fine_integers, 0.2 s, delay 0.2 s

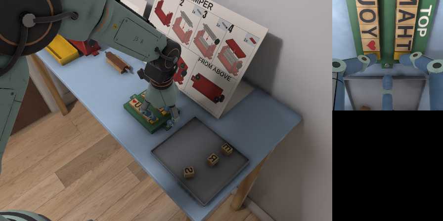R 467 49 42, 0 2 -100, 87 -50 0, 41, tips 0 -28 145, 24 16 145, -25 14 146. Base. Camera 158 -330 687, 40 47 -79, 74 -67 -3
46722,4862,4162,-27119,-15621,-178,4116,0,-2805,14455,2417,1587,14468,-2493,1438,14648,0,0,0

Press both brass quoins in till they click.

47035,4904,3956,-27084,-15599,-209,4761,0,-3239,14863,2917,1488,14868,-2693,1538,14648,-6,8,0
